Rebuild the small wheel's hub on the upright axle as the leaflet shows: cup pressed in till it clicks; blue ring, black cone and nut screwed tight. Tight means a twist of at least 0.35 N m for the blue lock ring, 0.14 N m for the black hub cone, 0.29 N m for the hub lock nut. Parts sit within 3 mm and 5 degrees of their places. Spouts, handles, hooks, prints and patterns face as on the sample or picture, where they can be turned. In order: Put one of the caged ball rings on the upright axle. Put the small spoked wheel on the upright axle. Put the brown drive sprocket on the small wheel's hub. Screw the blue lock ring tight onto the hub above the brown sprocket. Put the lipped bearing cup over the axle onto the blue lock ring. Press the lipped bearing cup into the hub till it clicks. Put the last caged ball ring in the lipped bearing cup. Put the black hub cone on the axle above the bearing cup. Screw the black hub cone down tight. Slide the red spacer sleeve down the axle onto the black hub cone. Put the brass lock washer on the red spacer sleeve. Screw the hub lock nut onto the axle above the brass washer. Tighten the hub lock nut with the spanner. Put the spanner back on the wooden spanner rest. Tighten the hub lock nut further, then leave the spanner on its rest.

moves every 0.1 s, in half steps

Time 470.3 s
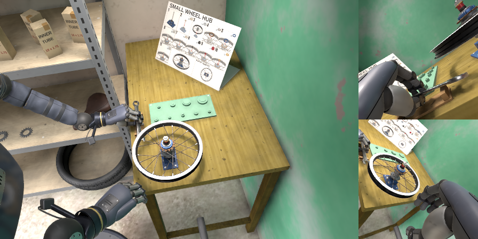C551 R456676324515597522555474579040t515520624i521575625m504574626r488575622l473577609e431672223 L447719427569570515431571486000t515457623i523446624m506446624r490457556l478458551e341647415

L502496500493500530500
L504496501493500532500
L504498501495498532500i499504499
L506498499494498528500e468564413
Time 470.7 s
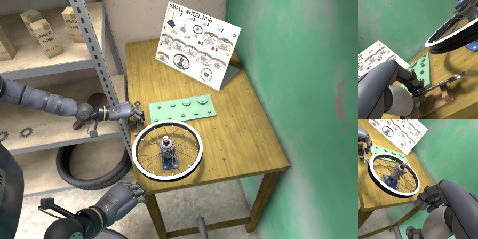C551 R456676325515597522555474579040t515520624i521575625m504574626r488575622l473577609e431672223 L447719427550586512416551482000t515457623i523447625m506446624r490457556l478458551e337646413

L507492496495502522500e482604358
L503492495494504520500e515614343
L494504501495500530500e536582391
L498504500493500532500
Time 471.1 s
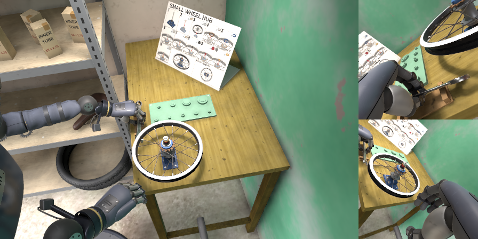C551 R456676324515597522555474579040t515520624i521575625m504574626r488575622l473577609e431672223 L447719426534594507408535481000t515457623i523447625m506447624r490457556l478458551e338667385

L503502503495500530500
L503502503494500526500
L502498501497500521500t502494498
L502498500498500517500
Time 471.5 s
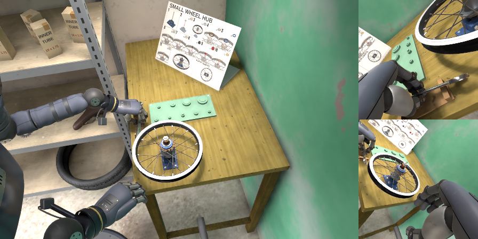C551 R456676325515597522555474579040t515520624i521575625m504574626r488575622l473577609e431672223 L447719427516599504403516480000t515457623i523447625m506447624r490457556l478458551e345670386

hold
hold
L500498500
hold
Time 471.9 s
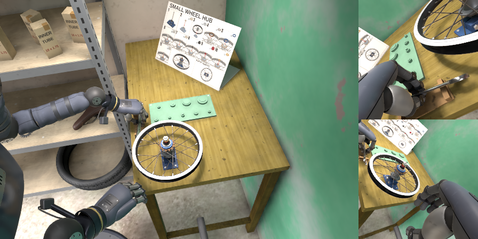C551 R456676325515597522555474579040t515520624i521575625m504574626r488575622l473577609e431672223 L447719427514599503403514480000t515456623i523447625m506447624r490457556l478458551e346670387

hold
L500498500500498500500
L502500500500494500500t501497499i500502499m500501499
L504500499500490500500t500501500i500499500m500499500
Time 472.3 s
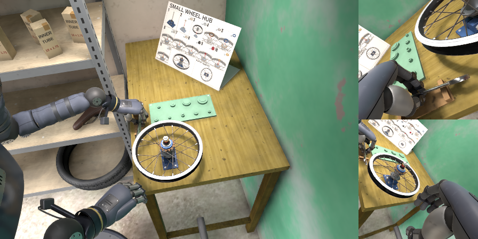C551 R456676324515597522555474579040t515520624i521575625m504574626r488575622l473577609e431672223 L447719427514599503404514477000t515457623i524447625m506446624r490457556l478458551e346671386

L504498499500490500500t500502500i500498500m500498500
L504496501500494500500t500503500i500497500m500497500
L504494501t500504500i500496500m500496500
L504492499i500496500
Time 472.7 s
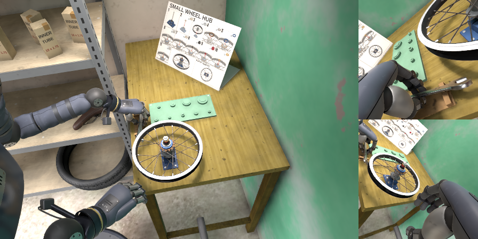C551 R456676324515597522555474579040t515520624i521575625m504574626r488575622l473577609e431672223 L448719427513599504405514473004t514461623i523443625m506441625r490457556l478458551e348672384

L502492500t500502500m500498500
L502494500t501501500m500499499
L500494500
Lm500501499
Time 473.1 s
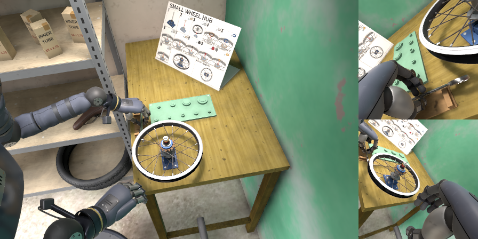C551 R456676324515597522555474579040t515520624i521575625m504574626r488575622l473577609e431672223 L449717427513599504405514473008t515463623i523441625m506440624r490457556l478458551e348672384

Lm500501500
hold
Lt500499499
hold
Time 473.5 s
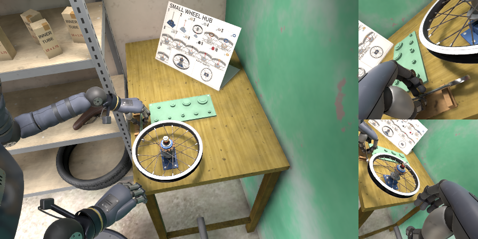C551 R456676324515597522555474579040t515520624i521575625m504574626r488575622l473577609e431672223 L449717427513599504405514473007t515463623i523441625m506441624r490457556l478458551e348672384

hold
L500500500499500504500t499498500
L498502500498502509500
L498502500498502511500
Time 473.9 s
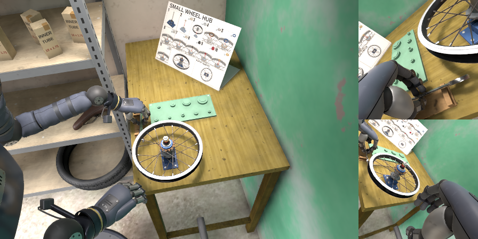C551 R456676324515597522555474579040t515520624i521575625m504574626r488575622l473577609e431672223 L448718427509600503404510474006t515462623i523441625m506441624r490457556l478458551e349672386

L498502500496502511500
L498500499496500511500
L496500499498500509500t500499500
L498500500499500506500m500501501
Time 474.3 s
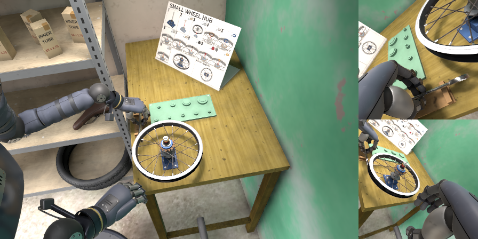C551 R456676324515597522555474579040t515520624i521575625m504574626r488575622l473577609e431672223 L447718427502600501403503474006t514462623i523441625m506441624r490457556l478458551e351672388

L500500500499500502500
hold
Lt501500500
Lm500501499
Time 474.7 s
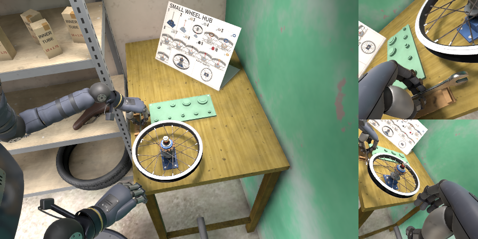C551 R456676324515597522555474579040t515520624i521575625m504574626r488575622l473577609e431672223 L447718427502600500403502474005t515462623i523441625m506441625r490457556l478458551e351672389

Lt500512501i500491501m500491500r500500503l500502504
L498500499t500513501i500490501m500488500r500501503l500501503
Lr500502507l501502506
L498498500m500497500r500501504l500500503
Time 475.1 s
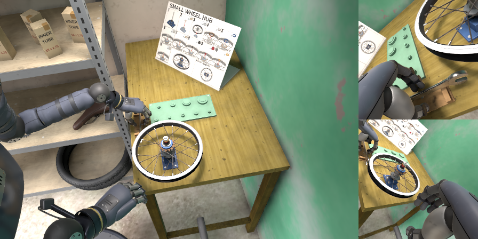C551 R456676324515597522555474579040t515520624i521575625m504574626r488575622l473577609e431672223 L447718427502600500403502474028t515474624i523432626m506430625r490459561l478460556e351672389

L498498500l500500503
L498498499r500500502l500500502
L498498499t500501501m500500501
Lr500500502
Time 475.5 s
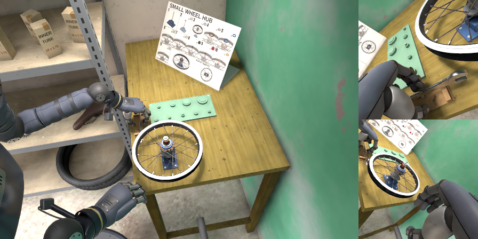C551 R456676324515597522555474579040t515520624i521575625m504574626r488575622l473577609e431672223 L446717427502600500403502474030t515475625i523431626m506430625r490459564l478460558e350672388

Lt500501500r500500502l501500501
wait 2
Lr500501501l500501501
hold
L500498500501502498500
L498494500503504493500
L496492499502504491500
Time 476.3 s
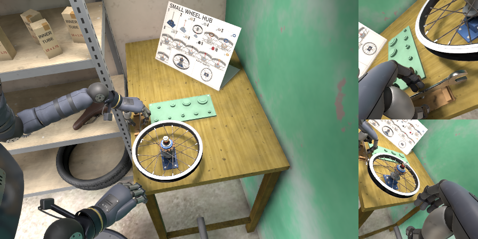C551 R456676324515597522555474579040t515520624i521575625m504574626r488575622l473577609e431672223 L447717427504600501403504476030t515476624i523431626m506430626r490460566l478461560e349671388

L496492499502504491500
L496492499503504493500
L494494499501502494500
L492498500499502496500e492498492
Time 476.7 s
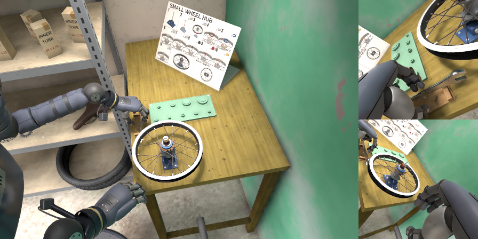C551 R456676324515597522555474579040t515520624i521575625m504574626r488575622l473577609e431672223 L446715427510599502403510478030t515476624i523431626m506430626r490460566l478461560e346670388

L493500497500502498500e495498495
L493500497500502500500e494496499
L491500498
L491500498
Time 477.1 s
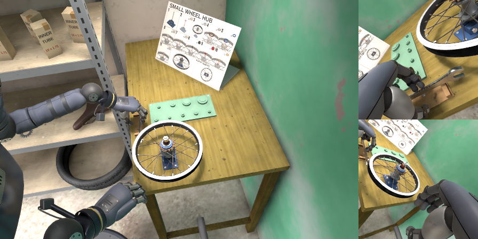C551 R456676324515597522555474579040t515520624i521575625m504574626r488575622l473577609e431672223 L444715426511599502403511479030t515476624i523431626m506430626r490460566l478461560e344669387

L491500498
hold
L498498500
L498498500
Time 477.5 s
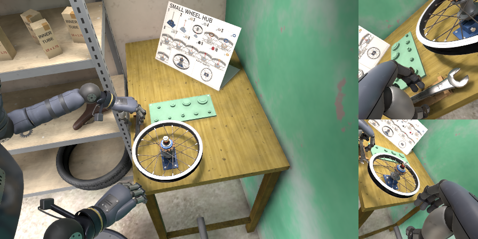C551 R456676324515597522555474579040t515520624i521575625m504574626r488575622l473577609e431672223 L443715426511599502403511479030t515476624i523431626m506430626r490460566l478461560e343669386

hold
hold
hold
L500474498t500503500i500496500m500497500
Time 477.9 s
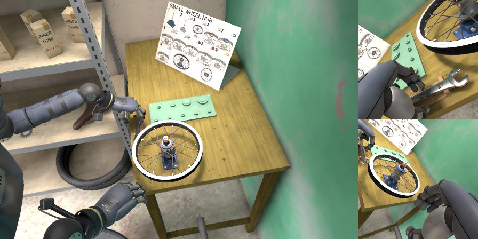C551 R456676324515597522555474579040t515520624i521575625m504574626r488575622l473577609e431672223 L443714426510599502403511479030t515476624i523431626m506430626r490460566l478461560e343669387

L498446499t500511500i500488500m500489500
L496426499t500512500i500488500m500488500
L494414499
L491414498
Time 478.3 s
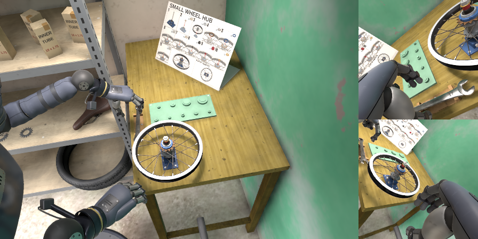C551 R456676324515597522555474579040t515520624i521575625m504574626r488575622l473577609e431672223 L441697426511599502403511479054t515488624i524419626m506418626r490460566l478461560e341666390

L491420498e497488523
L494438499
L498458499
L498478499
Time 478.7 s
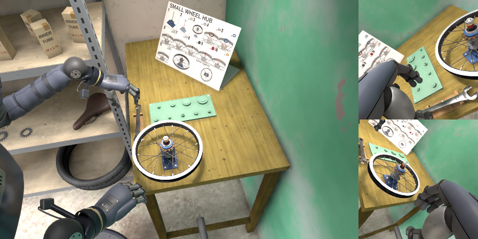C551 R456676324515597522555474579040t515520624i521575625m504574626r488575622l473577609e431672223 L440685425511599502403511479055t515488624i524419626m506418626r490460566l478461560e341664394

hold
hold
hold
hold
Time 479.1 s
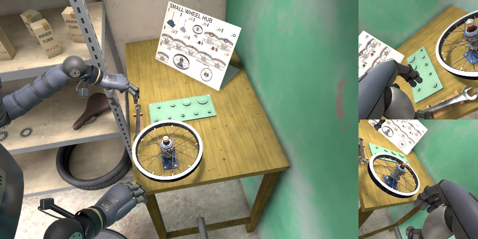C551 R456676324515597522555474579040t515520624i521575625m504574626r488575622l473577609e431672223 L440685426510599502403511479055t515488624i524419626m506418626r490460566l479461560e340663395

hold
hold
hold
hold
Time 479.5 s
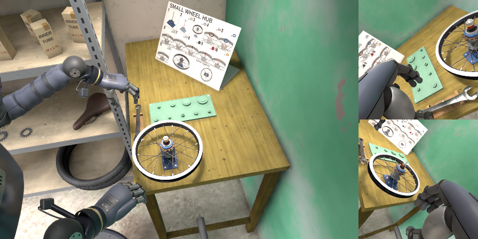C551 R456676324515597522555474579040t515520624i521575625m504574626r488575622l473577609e431672223 L440685426511599502403511479055t515488624i524419626m506418626r490460566l479461560e340663395

done
